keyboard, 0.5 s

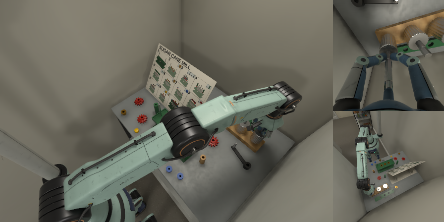R 373 679 359, 17 98 8, 10 -9 99, 8, tips 0 -13 146, 11 7 146, -9 5 146. Base. Camera 1659, -6 82 58, 100 7 0

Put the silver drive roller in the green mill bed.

> a53 r54 w4 j1 z11 thumb 0 6 -5 index -6 -4 -7 middle 6 -3 -6
